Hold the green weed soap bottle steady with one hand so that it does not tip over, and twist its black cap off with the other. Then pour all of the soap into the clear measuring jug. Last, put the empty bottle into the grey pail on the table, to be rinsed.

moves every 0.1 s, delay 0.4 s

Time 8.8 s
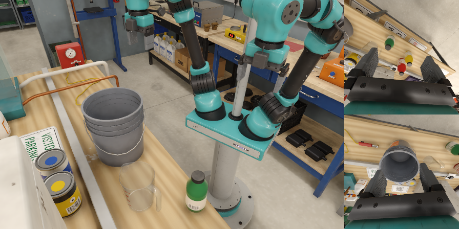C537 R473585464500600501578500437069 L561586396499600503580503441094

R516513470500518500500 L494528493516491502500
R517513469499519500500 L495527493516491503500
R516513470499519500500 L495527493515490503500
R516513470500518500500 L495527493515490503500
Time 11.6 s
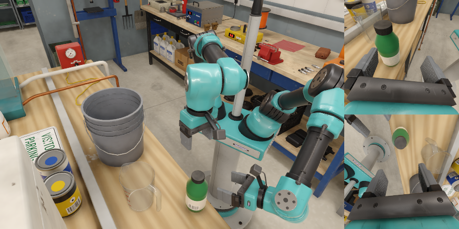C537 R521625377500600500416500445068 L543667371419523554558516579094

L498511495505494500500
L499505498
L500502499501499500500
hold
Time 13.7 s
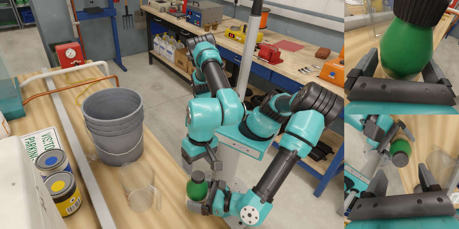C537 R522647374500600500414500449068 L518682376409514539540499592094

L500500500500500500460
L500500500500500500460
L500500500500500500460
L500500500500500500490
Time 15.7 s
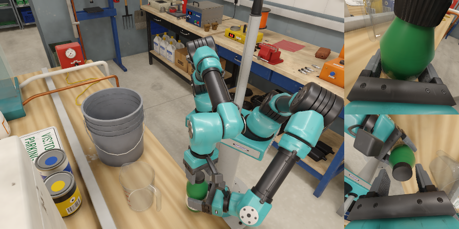C537 R524659374500600500414500449057 L518682376409514539539500592071

R500500500500500500460
R500500500500500500460
R500500500500500500460
R501500500500500500490
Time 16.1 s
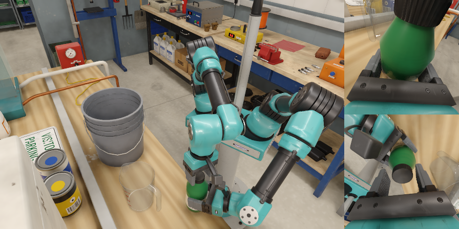C537 R524660374500600500414500449057 L518682376409514539539500592071

R501500500500500500490
R501500500500500500490
hold
hold
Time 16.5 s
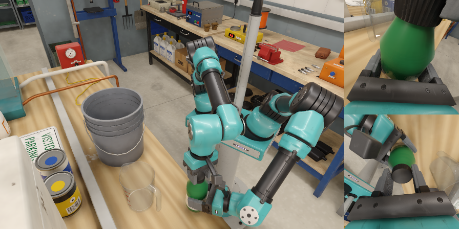C537 R524660374500600500414500449042 L518682376409514539540500592071

hold
hold
R500500500500479499500
R500500500501457500500
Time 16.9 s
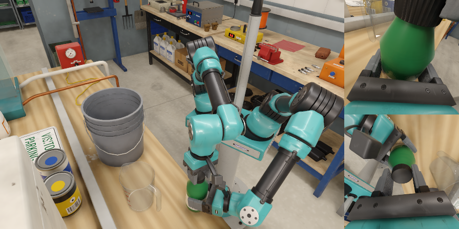C537 R524660373499600500414499449042 L518682376409513539540500592071

R501500500501447500500
R500500500500446500500
R500500500500447500500
R499500500500447501500
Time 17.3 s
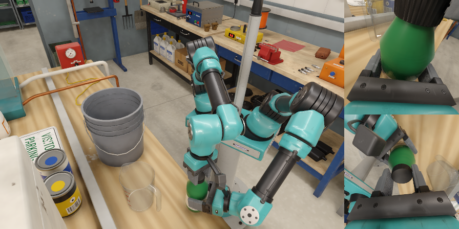C537 R524660373500600500425500434042 L518682376408514537538500593071

R499500499499447501500
R499500499499448501500
R499500499499448501500 L500500501
R500500498499448501500
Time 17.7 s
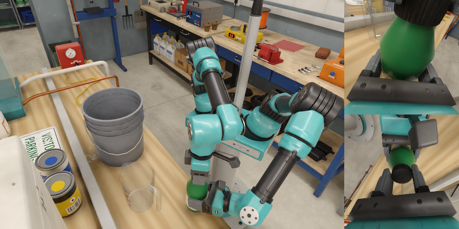C537 R524660374500600501505501400042 L518682376409513539539499592071

R500500498499448501500
R500500498498448500500
R500500498498448500500
R500500498498448500500
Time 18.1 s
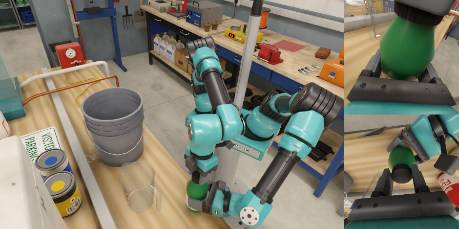C537 R524660374501600501567501426042 L518682376409513539539499592071

R501500497498448500500
R501500497498448500500
R501500498498448500500
R501500498498448499500
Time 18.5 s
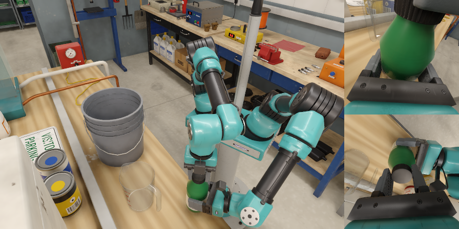C537 R524659374500600502600500494042 L518682376409513539539499592071

R501500498499448499500
R502500498499448500500
R502500498499448499500
R502500499499447499500
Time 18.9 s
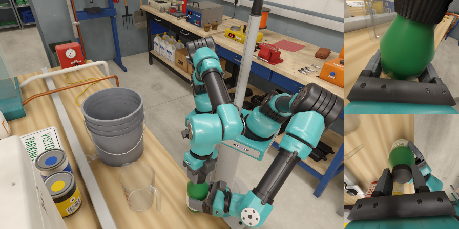C537 R523659374500600501568499573042 L519682376409513539539500592071

R502500499499448499500
R502500499499448499500
R502500499499448499500
R502500500499448499500
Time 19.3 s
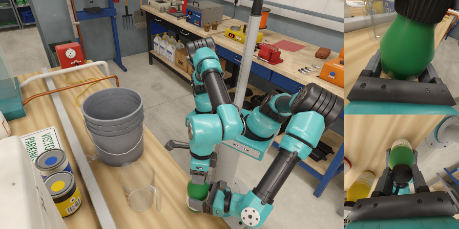C537 R523659374499600501497499600042 L519682376409513539539500592071

R502500500500448499500
R501498500500463500500
R501496500500484500500
R501496500
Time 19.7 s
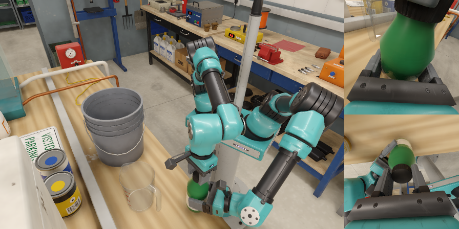C537 R523659374499600500435499576042 L519682376409513539540500592071

hold
hold
R501494501
R500488502500501499500
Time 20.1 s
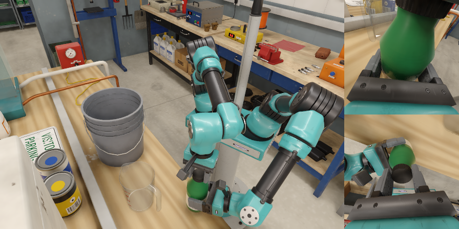C537 R523658373499600500409499541042 L518682376409513539540500592071

R496484508500503499500
R490483516500505500500 L499499500
R483485526500508500500 L498495499499500500500
R478490534500510500500 L496488498498500501500
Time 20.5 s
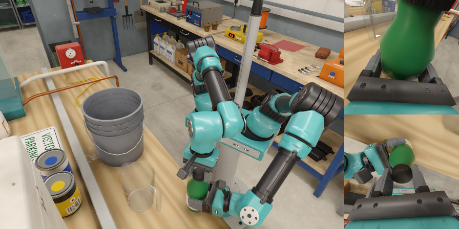C537 R523656374500600500409500541042 L518682376409513539540500592071

R475499539500511500500 L492477497496499502500
R474507541500512500500 L489467495495499502500
R475516539501512500500 L487459494494499502500
R477524536501511500500 L485455493493499502500
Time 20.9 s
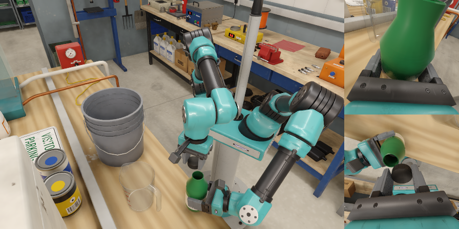C537 R517650384500600500414500551042 L517680376409514539540501592071

R479531533500509500500 L484453493492498503500
R480536531500509500500 L483452493492498503500
R482539529500509500500 L484453492493499503500
R483540528500508500500 L483453492493499503500
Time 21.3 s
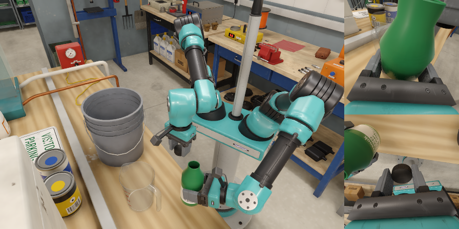C537 R507654399500600500423500564042 L513666373408515537538509592071

R485541523500506500500 L481457492491498503500
R488542518500505500500 L478460490489498504500
R493541511500503501500 L473467488488498504500
R497537506500502501500 L469473487487498505500
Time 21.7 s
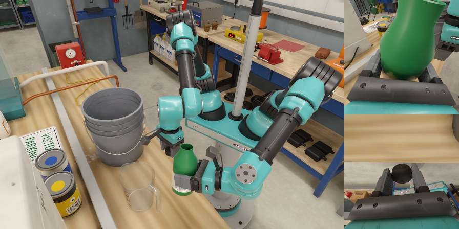C537 R498673414500600500434500575042 L504643370407515533536523591071

R499529502500501500500 L467477486485497506500
R499520500 L466482485484497506500
R500512499 L466491484485497505500
R500506500 L467501486485497505500
